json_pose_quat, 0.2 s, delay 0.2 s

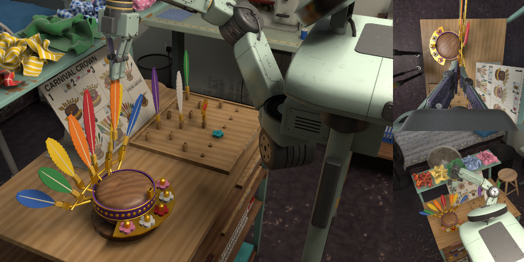R 655 74 380, 0 26 -97, 100 -1 0, 1. Base. Camera 54 896 874, 35 -76 -56, -91 -42 1
{"arm": {"position": [0.655, 0.074, 0.380], "rotation": [0.092, -0.706, -0.696, -0.090], "gripper": 0.001}, "base": [0.000, 0.000, 0.000]}

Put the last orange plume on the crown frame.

{"arm": {"position": [0.662, 0.093, 0.365], "rotation": [0.092, -0.706, -0.696, -0.094], "gripper": 0.000}}
